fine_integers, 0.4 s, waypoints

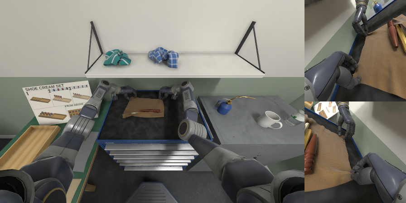R 703 -68 981, 13 25 -96, 54 80 28, 0, tips 14 40 125, 21 53 126, 3 47 125, -12 47 122, -27 49 109. L 706 160 981, 18 -22 -96, -45 85 -28, 26, tips 15 -26 124, 21 -67 125, 4 -67 125, -12 -68 122, -28 -70 110. Base. Head 0 46. Camera 116 1 1549, 70 0 -72, 0 -100 0
70266,-6782,98125,8859,29309,4265,0,1426,4021,12468,2061,5275,12624,315,4660,12493,-1247,4681,12177,-2717,4887,10923,70649,15985,98111,-7325,29071,-3909,2594,1518,-2645,12411,2114,-6746,12528,375,-6733,12526,-1218,-6776,12184,-2809,-6975,10950,0,0,0,17,7980

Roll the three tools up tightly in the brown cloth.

70275,-6805,98124,8771,29286,4385,0,1669,5995,11681,1958,3776,12011,499,4230,12202,-1246,4702,12176,-2755,4962,10922,71157,17120,98067,-7318,29076,-3903,2672,1492,-2596,12419,2116,-6726,12524,378,-6741,12523,-1216,-6789,12185,-2800,-6980,10948,23,0,0,26,7972
